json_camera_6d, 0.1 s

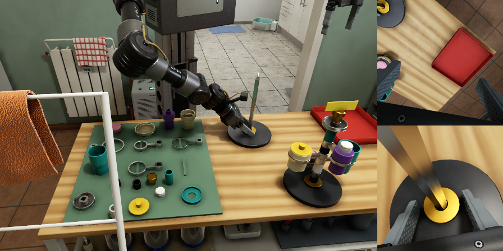R 230 9 1042, 72 53 45, 7 58 -81, 63. L 488 -320 887, 0 81 58, 87 -28 39, 110. Base. Camera 647, 0 -81 -58
{"right": {"position": [0.230, 0.009, 1.042], "rotation": [0.690, -0.618, -0.377, 0.074, 0.579, -0.812], "gripper": 0.063}, "left": {"position": [0.488, -0.320, 0.887], "rotation": [-0.485, -0.507, 0.712, 0.875, -0.282, 0.394], "gripper": 0.110}, "base": [0.000, 0.000, 0.000]}

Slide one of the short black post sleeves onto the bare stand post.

{"right": {"position": [0.207, -0.001, 1.025], "rotation": [0.689, -0.625, -0.367, 0.092, 0.578, -0.811], "gripper": 0.063}, "left": {"position": [0.488, -0.320, 0.887], "rotation": [-0.485, -0.507, 0.712, 0.874, -0.283, 0.394], "gripper": 0.110}, "base": [0.000, 0.000, 0.000]}
